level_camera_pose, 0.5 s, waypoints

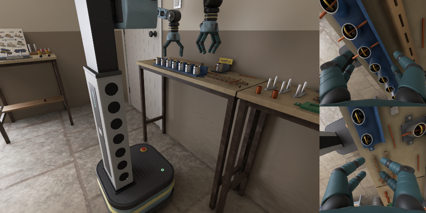R 240 102 876, -1 100 0, 96 1 27, 32, tips 19 -24 131, 19 24 131, -19 24 131, -19 -24 131. L 86 152 1131, -1 100 0, 100 1 7, 90, tips 19 53 131, 19 -53 131, -19 -53 131, -19 54 131. Base. Camera 1063, -1 43 90, 100 1 0
R560526469499600500596501527032t500500500i500500500m500500500r500500500 L521538533499600500600501507090t500500500i500500500m500500500r500500500 B500500500

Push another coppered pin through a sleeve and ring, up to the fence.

Ri500499500 L548541540500600501591500542090t500501500i500501500
